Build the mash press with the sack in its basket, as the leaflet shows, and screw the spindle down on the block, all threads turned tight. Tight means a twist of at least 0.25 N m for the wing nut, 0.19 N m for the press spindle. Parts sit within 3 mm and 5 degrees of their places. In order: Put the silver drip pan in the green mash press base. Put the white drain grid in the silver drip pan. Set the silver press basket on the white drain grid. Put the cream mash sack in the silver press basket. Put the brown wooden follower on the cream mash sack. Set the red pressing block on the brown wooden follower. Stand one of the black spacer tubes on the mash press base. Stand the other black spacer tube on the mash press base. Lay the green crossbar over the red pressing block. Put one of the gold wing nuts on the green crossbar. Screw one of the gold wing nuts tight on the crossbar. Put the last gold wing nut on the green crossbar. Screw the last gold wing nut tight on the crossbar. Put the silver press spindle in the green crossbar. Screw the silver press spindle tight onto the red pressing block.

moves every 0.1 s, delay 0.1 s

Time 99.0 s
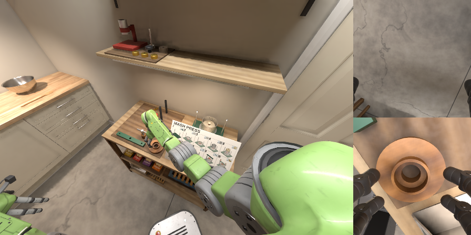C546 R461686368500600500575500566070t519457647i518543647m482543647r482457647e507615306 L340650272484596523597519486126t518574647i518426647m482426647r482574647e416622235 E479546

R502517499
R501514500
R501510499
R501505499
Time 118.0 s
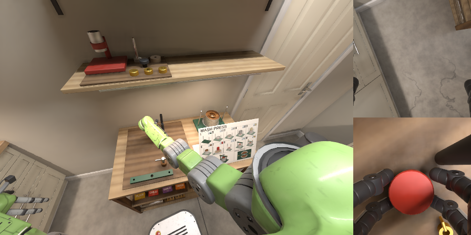C546 R460694387510595531595500469038t518472646i518526646m482526646r482473646e501616310 L340650272484596523597519486126t518574647i518426647m482426647r482574647e416622235 E479546

Rt500505500i500493499m500493499r500508499
Rt500514496i500479493m500479493r500522493
R502499499t500524490i500465483m500465483r500535484
Rt500522491i500468485m500468485r500532485
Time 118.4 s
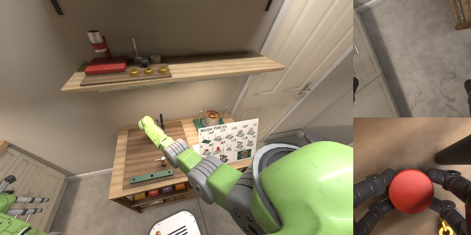C546 R460694387510595531595500469030t519476646i518522646m482522645r482476646e501616310 L340650272484596523597519486126t518574647i518426647m482426647r482574647e416622235 E479546

Rt500519493i500472488m500471488r500529488
R501493499t499516494i500475490m500475489r500526489
R501482499t499515495i500477491m500476491r500524491
R504475496500501499500t499514495i500479492m500478491r500523491
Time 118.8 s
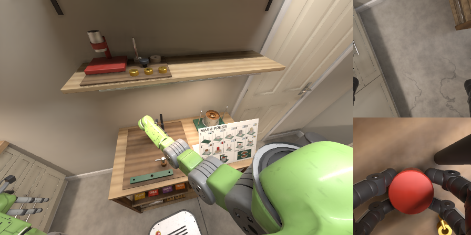C546 R460692387510595531595500469029t519476645i518522645m482522645r482476646e502616309 L340650272484596523597519486126t518574647i518426647m482426647r482574647e416622235 E479546

R509475489499502497500i500478491m500477491r500524491
R520478482498502495500t500515495i500477491
R535481476498502494500
R548483477499502495500
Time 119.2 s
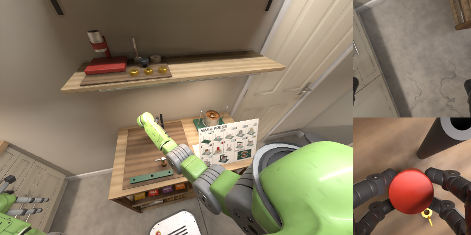C546 R466682382515594529594495467029t519476645i518522645m482522645r482476646e505618305 L340650272484596523597519486126t518574647i518426647m482426647r482574647e416622235 E479546

R556483483499502496500t499514495i500478492
R560481492500502496500
R560480500
R560479507500501498500
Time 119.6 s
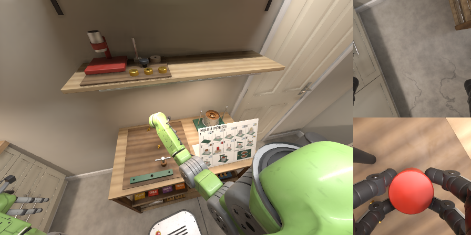C546 R490674376520594529593491465030t519476645i518522645m482522645r482476646e518625295 L340650272484596523597519486126t518574647i518426647m482426647r482574647e416622235 E479546

R560477511501502499500
R559476514
R558477517501501499500
R557477520
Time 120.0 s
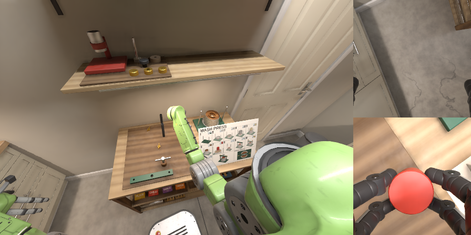C546 R515664382520593530593492463030t519476645i518522645m482522645r482476646e528625292 L339650272484596523597519486126t518574647i518426647m482426647r482574647e416622235 E479546

R556477523502501500500
R554476526
R552477529501500501500
R549479533501500502500
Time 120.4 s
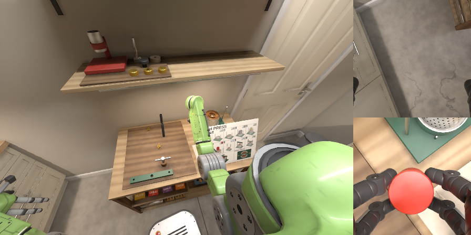C546 R538654393520593532592493463030t519476645i518522645m482522645r482476646e535621299 L339650272484596523597519486126t518574647i518426647m482426647r482574647e415622235 E479546

R547481537501501502500
R544483542501501502500
R541488545500501502500
R536498543500501502500
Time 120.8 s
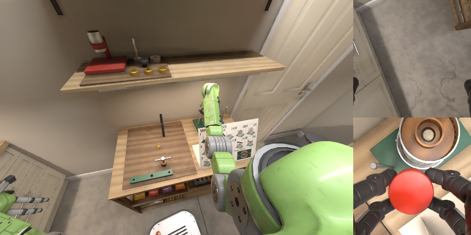C546 R558647411517593531592496462030t519476645i518522645m482522645r482476646e543611314 L339650272484596523597519486126t518574647i518426647m482426647r482574647e415622235 E479546

R531508537500500503500
R523517526500500503500
R517523515501501502500
R511521507
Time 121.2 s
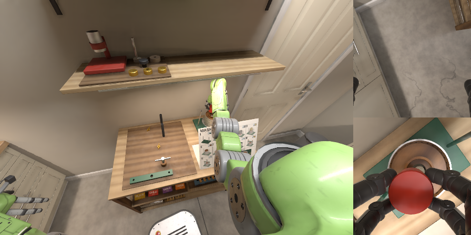C547 R570653425513595529592499461030t519476645i518522645m482522645r482476646e551599329 L339650272484596523597519486126t518574647i518426647m482426647r482574647e415622234 E479546

R504510501
hold
hold
hold
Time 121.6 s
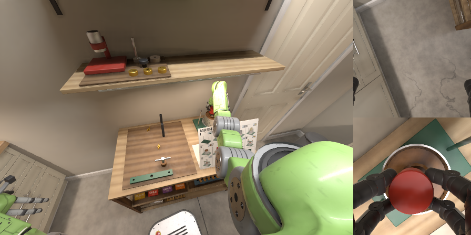C546 R573657426513595530592500461030t519476645i518522645m482522645r482476646e553599331 L339650272484596523597519486126t518574647i518426647m482426647r482574647e415622235 E479546

hold
hold
R498499499
hold
hold
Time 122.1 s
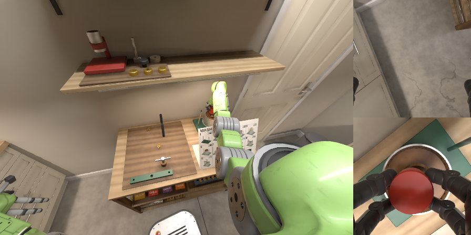C546 R572657426513595530592500461030t519476645i518522645m482522645r482476646e553599331 L339650272484596523597519486126t518574647i518426647m482426647r482574647e415622235 E479546

hold
R505504499496500502500
R510508499493499504500
R508507499
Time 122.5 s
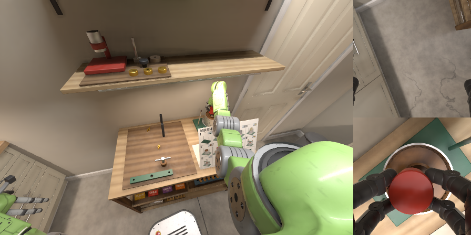C546 R573658427512595527592500461030t519476645i518522645m482522645r482476646e554597333 L339650272484596523597519486126t518574647i518426647m482426647r482574647e415622235 E479546

R503506498499500501500
R500503498
R499500498
hold
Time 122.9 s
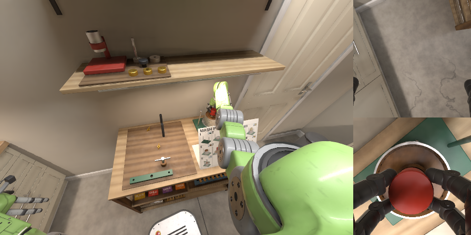C546 R575661426509597523592500461030t519476645i518522645m482522645r482476646e555592335 L339650272484596523597519486126t518574647i518426647m482426647r482574647e415622234 E479546

R500499498
hold
hold
hold
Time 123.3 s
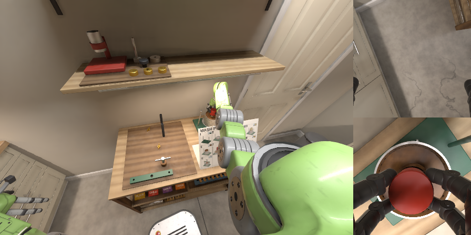C546 R575662427510597524592500461030t519476645i518522645m482522645r482476646e556592336 L339650272484596523597519486126t518574647i518426647m482426647r482574647e415622235 E479546

hold
R500498497
R500497496
hold
hold
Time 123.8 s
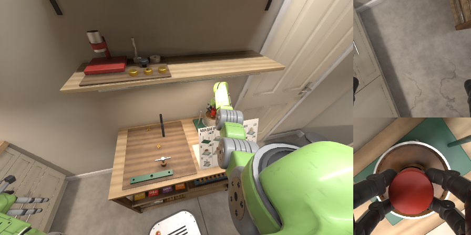C546 R575661426510597524592500461030t519476645i518522645m482522645r482476646e555593335 L339650272484596523597519486126t518574647i518426647m482426647r482574647e415622235 E479546

hold
R500500499i501479492r501523491
R500501499
R500501498
R500502498
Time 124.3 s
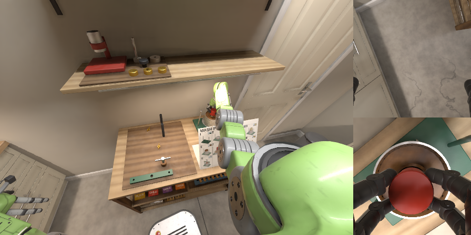C546 R575662427510597524592500461030t519476645i518522645m482522645r482476646e556593336 L339650272484596523597519486126t518574647i518426647m482426647r482574647e415622235 E479546

R500503498
R500504498
R499505498
R499505498
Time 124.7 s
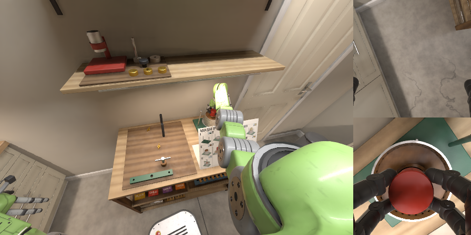C546 R575664426510597523592500461030t519476645i518522645m482522645r482476646e556593336 L339650272484596523597519486126t518574647i518426647m482426647r482574647e415622235 E479546

R500505498
R500504498
hold
hold
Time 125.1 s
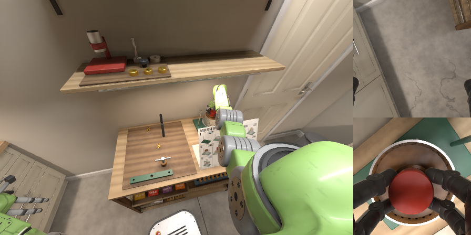C546 R575667427510597524592500461030t519476645i518522645m482522645r482476646e556593336 L339650272484596523597519486126t518574647i518426647m482426647r482574647e415622235 E479546

R500498498
hold
R500499498t500510497i501484495m501482494r501518494
Rt500504499i500494498m500494498r500506498
Rt500499500i500501500m500501500r500499500
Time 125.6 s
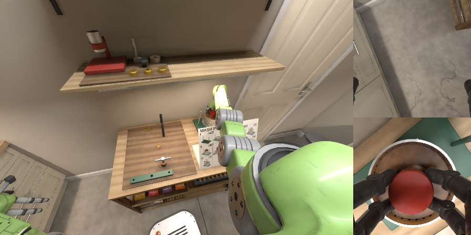C546 R575667427510597524592500461030t519476646i518522646m482522646r482476646e556593336 L339650272484596523597519486126t518574647i518426647m482426647r482574647e415622235 E479546

Rt500499500i500501500m500501500r500499500
Rt500498500i500501500m500502500r500499500
Rt500498500i500502500m500502500r500498500
Rt500494500i500507500m500507500r500495500
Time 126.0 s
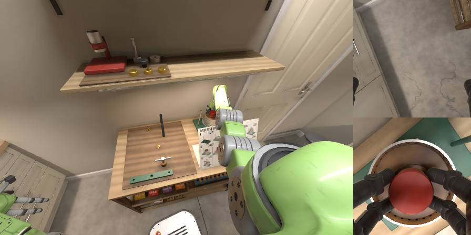C546 R575667427510597524592500461035t519474646i518524646m482524646r482474646e556593336 L339650272484596523597519486126t518574647i518426647m482426647r482574647e415622235 E479546

Rt500492500i500511500m500511500r500491500
Rt500494501m500509501
Ri500505501r500495501
R500497498t500499501
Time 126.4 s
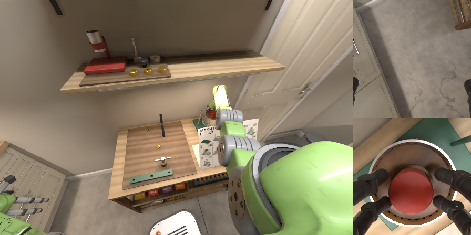C546 R575667427510597524592500461052t519466646i518534646m482534646r482466646e556593336 L339650272484596523597519486126t518574647i518426647m482426647r482574647e415622235 E479546

R500488498
R500477497
R499470497501499500500
R498467496502498501500
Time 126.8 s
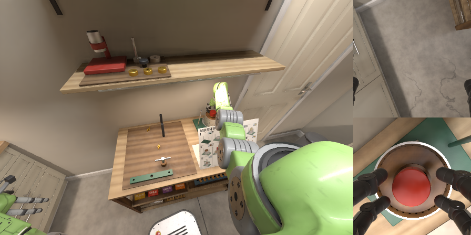C546 R575660426510597524592501461053t519466647i518535647m482535647r482465647e555593335 L339650272484596523597519486126t518574647i518426647m482426647r482574647e415622235 E479546

R491471489505496501500
R482477481507494501500
R468485471509491502500e486541461
R457491465510490502500e482544455
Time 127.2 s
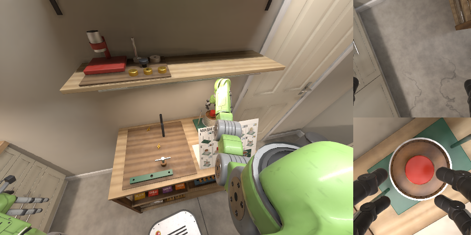C546 R569648421506594534595505468053t519466647i518535647m482535647r482465647e553600327 L339650272484596523597519486126t518574647i518426647m482426647r482574647e415622235 E479546

R450499463509490502500e480540456
R447503467507491501500e480531460
R445508473505491501500e480524467
R443511478504490501500e482520474 Le499499501
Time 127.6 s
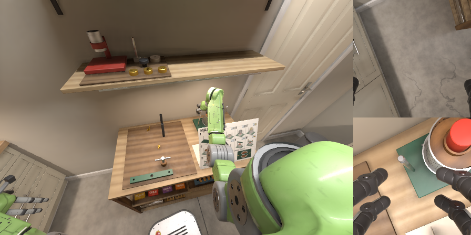C546 R547648407499589546598510483053t519466647i518535647m482535647r482465647e545618308 L339649272484596523597519486126t518574647i518426647m482426647r482574647e415622235 E479546

R442514482503490501500
R442514482502491501500
R443513480503491500500
R445512476504492499500
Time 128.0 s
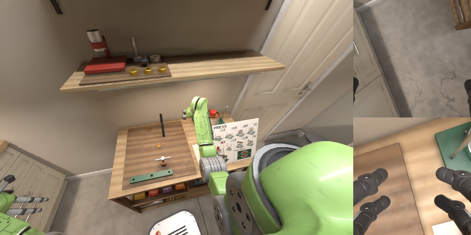C546 R521653399492586550599511498053t519466647i518535647m482535647r482465647e538625297 L339649272484596523597519486126t518574647i518426647m482426647r482574647e415621235 E479546

R447511472504493499500
R448511469505493499500
R449512468506493499500
R451513468507493498500
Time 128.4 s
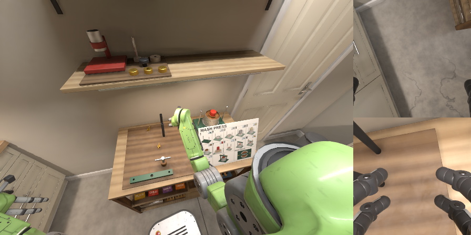C546 R497658387488583555599508509053t519466647i518535647m482535647r482465647e532630286 L339649272484596523597519486126t518574647i518426647m482426647r482574647e416621235 E479546

R457516475507494498500
R464519483507495498500
R475521495507495498500
R485520504506496498500
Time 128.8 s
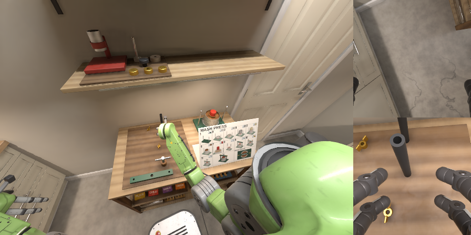C546 R479665378487577563598502518053t519466647i518535647m482535647r482465647e530635277 L339649272484596523597519486126t518574647i518426647m482426647r482574647e416622236 E479546

R494512505
hold
R502499500
hold
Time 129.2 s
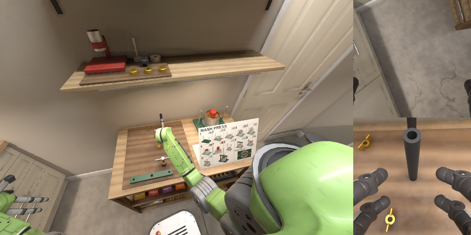C546 R476670379486574565598500521053t519466647i518535647m482535647r482465647e529636277 L340649272484596523597519486126t518574647i518426647m482426647r482574647e416621235 E479546

hold
hold
R502500501
R503500502
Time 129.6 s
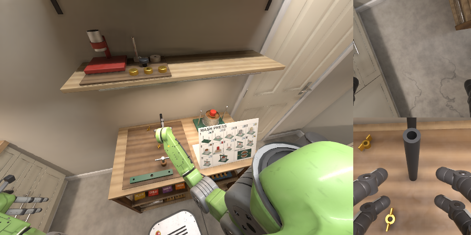C546 R476670380486574565598500521053t519466647i518535647m482535647r482465647e529636277 L339649272484596523597519486126t518574647i518426647m482426647r482574647e416621235 E479546

hold
hold
R500508507
R498517515
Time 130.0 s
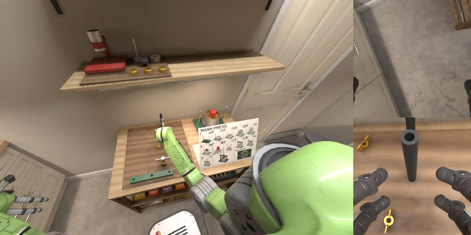C546 R476670380486574565598500521053t519466647i518535647m482535647r482465647e529636277 L339649272484596523597519486126t518574647i518426647m482426647r482574647e416621235 E479546

R497520518
R498518517
R499515513
R500510509
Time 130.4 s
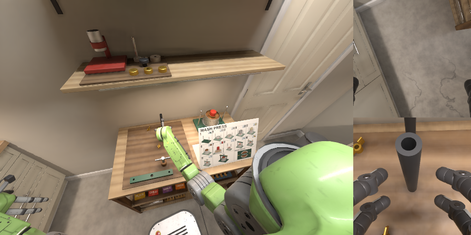C546 R475679388486575565598500520053t519466647i518535647m482535647r482465647e527636282 L339649272484596523597519486126t518574647i518426647m482426647r482574647e416621235 E479546

R500505504
R501501500
hold
hold
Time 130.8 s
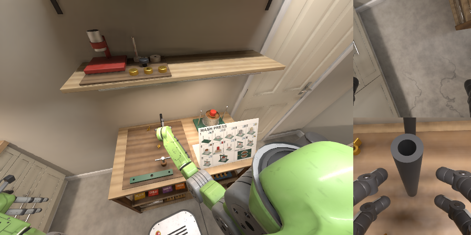C546 R474681390486574565598500521053t519466647i518535647m482535647r482465647e526636285 L339649272484596523597519486126t518574647i518426647m482426647r482574647e416621235 E479546

Rt499503500i500497500m500497500r500503500
Rt499506500i500495500m500495500r500505500
Ri500495500m500495500r500505500
Rt500506500i500495500m500495500r500506500
Rt500506500i500494500m500495500r500506500
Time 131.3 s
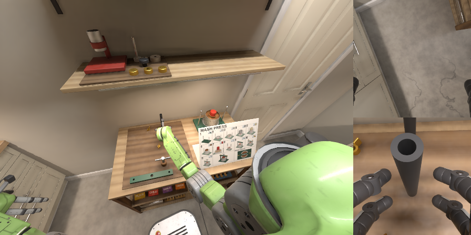C546 R474681390486574565598500521045t518470647i518531647m482531647r482468647e526636284 L339649272484596523597519486126t518574647i518426647m482426647r482574647e416621235 E479546

Rt500506500i500494500m500494500r500506500
Rt500506500i500494500m500495500r500506500
Rt500506500i500494500m500495500r500506500
Rt500506500i500494500m500494500r500506500
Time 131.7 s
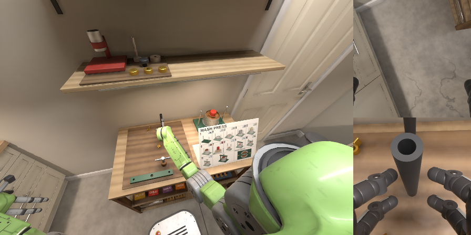C546 R474681390486574565598500521031t518477647i518525647m482525647r482475647e526636284 L339649272484596523597519486126t518574647i518426647m482426647r482574647e416621235 E479546

Rt500506500i500494500m500494500r500506500
Rt500506500i500494500m500494500r500506500
Rt500506500i500494500m500494500r500506500
Rt500501500i500499500m500494500r500506500
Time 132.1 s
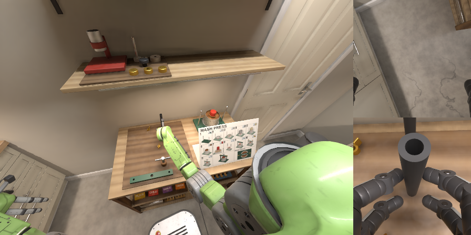C546 R474681390486574565598500521018t518485647i518518647m482519647r482482647e526636284 L339649272484596523597519486126t518574647i518426647m482426647r482574647e416621235 E479546

Rm500494500r500506500
Rm500494500r500506500
Ri500499499m500494500r500506500
Rm500494499r500506499
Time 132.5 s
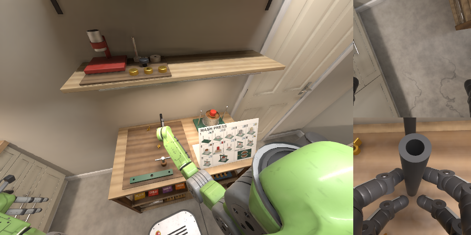C546 R474681390486574565598500521017t518485647i518518647m482512647r482489647e526636284 L339649272484596523597519486126t518574647i518426647m482426647r482574647e416621235 E479546

Rm500494499r500506499
Rt500507497i500491497m500493497r500508496
Rt500515494i500480492m500483491r500517491
Rt500516493i500477490m500481489r500519489
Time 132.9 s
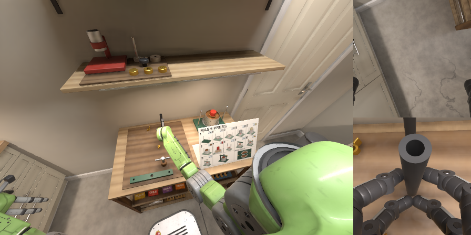C546 R474681390486574565598500521016t518485647i518517647m482507647r482494647e526636284 L339649272484596523597519486126t518574647i518426647m482426647r482574647e416621235 E479546

hold
R501498500t500515493m500481490r500519489
R501493500t500516493i500478490m500480489r500520489
R501486499i500477490
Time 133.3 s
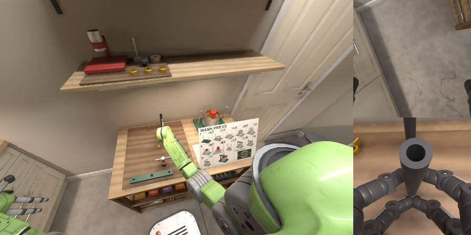C546 R474681390486574565598500521012t518487646i518515646m482506645r482495645e526636284 L339649272484596523597519486126t518574647i518426647m482426647r482574647e416621235 E479546

R501476499t500517492i500476489m500479488r500521488
R502467500i500475488m500478488r500522487
R505462500500501500500t500519491i500472487m500476486r500524486
R511460502500502500500t500522489i500469483m500472482r500528482
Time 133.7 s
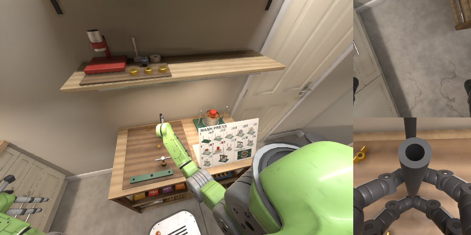C546 R474671390486574565598500521012t518488646i518515646m482506645r482495645e525634285 L339649272484596523597519486126t518574647i518426647m482426647r482574647e416621235 E479546

R525461506499504499500t500524486i500465480m500469479r500532478
R539464511497506499500t500527484i500462477m500465475r500535475
R548467516495507499500t501529483i500459474m500463472r500537472
R554469519494506499500
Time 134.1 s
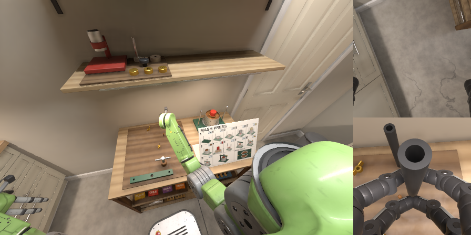C546 R484655393490576565599500515010t518489646i518515646m482505645r482496645e527630288 L340649272484596523597519486126t518574647i518426647m482426647r482574647e416621235 E479546

R556469519493506499500
R556468516493507499500t500528483
R556466507496507499500
R556467499500506499500
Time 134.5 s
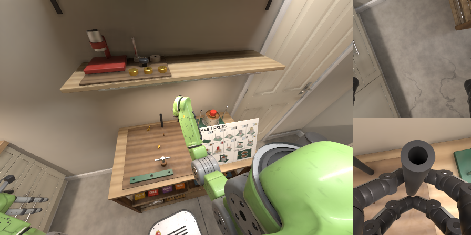C546 R507642400496581558600500506009t519489646i518515646m482505645r482496645e530623297 L339649272484596523597519486126t518574647i518426647m482426647r482574647e415621235 E479546

R554471493504506500500
R550476493507505500500
R540486500507504499500
R528495508506504499500
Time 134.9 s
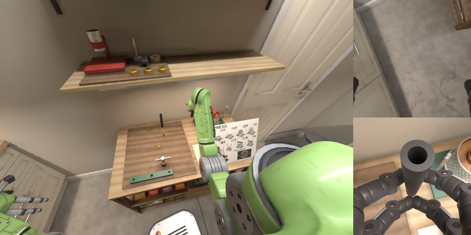C546 R530629399501579562600500498009t519489646i518515646m482505645r482496645e538621296 L339649272484596523597519486126t518574647i518426647m482426647r482574647e415621235 E479546

R515499508504503500500
R505500503502501500500
hold
hold
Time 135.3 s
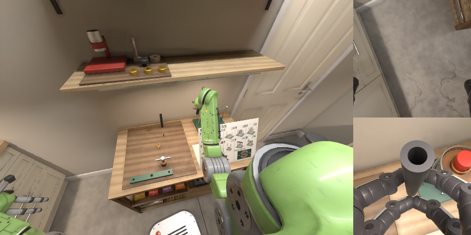C546 R538628402503575566600500495009t519489646i518515646m482505645r482496645e540622295 L339649272484596523597519486126t518574647i518426647m482426647r482574647e415621235 E479546

hold
hold
R501500498
R500500498
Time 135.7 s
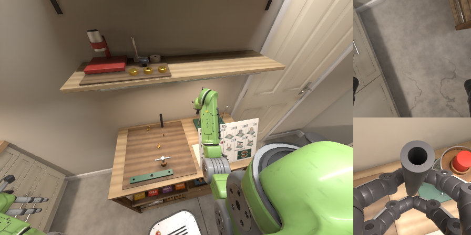C546 R538628402504574567600500495009t519489646i518515646m482505645r482496645e540622295 L339649272484596523597519486126t518574647i518426647m482426647r482574647e415621235 E479546

hold
hold
hold
R508500510500500499500i501459473
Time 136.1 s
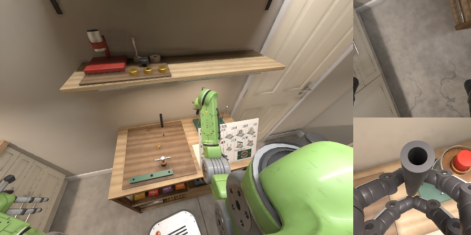C546 R538628401504575567600500495009t519489646i518515646m482505645r482496645e540623295 L339649272484596523597519486126t518574647i518426647m482426647r482574647e415621235 E479546

R515500521500500498500
R517501525i501459473
R517501524501500498500i501459473
R514501520i501459473
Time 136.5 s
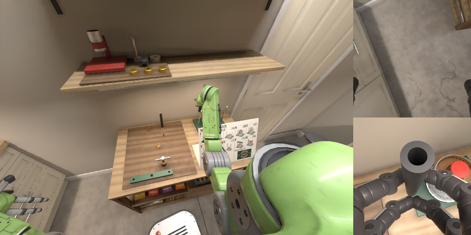C546 R543628410505575566600498495009t519489646i518514646m482505645r482496645e541620301 L339649272484596523597519486126t518574647i518426647m482426647r482574647e415621235 E479546

R511501514501500499500i501459473
R507502507t499527484i501459473
R503504502i502459473
R501503499i502459473
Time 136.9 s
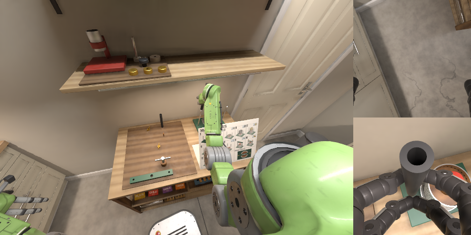C546 R547630416506574567600496495009t518489646i518514646m482505645r482496645e542618305 L339649272484596523597519486126t518574647i518426647m482426647r482574647e415621235 E479546

R501503499i502460473
Ri502460473
Ri502460474
Ri502460474
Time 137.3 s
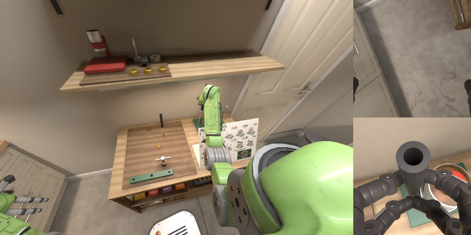C546 R547631416507574567600496495009t518489646i518514645m482505645r482496645e543619305 L339649272484596523597519486126t518574647i518426647m482426647r482574647e415621235 E479546

Ri502460474
R500499498i501460474
R499499499i501460474
R498500500i501460474
R498501500i501460474
